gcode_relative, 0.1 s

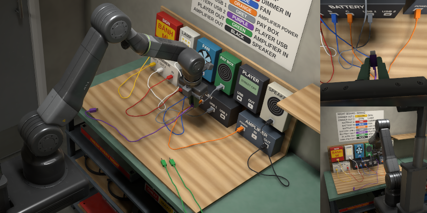R 672 -99 164, 23 3 -97, 11 -99 0, 15. Base. Camera -457 -1137 1357, 53 58 -63, 77 -63 7

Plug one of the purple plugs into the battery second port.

G91 G1 X17.4 Y-12.9 Z-8.8 A-0.1 B0.0 C-1.7 S0.0
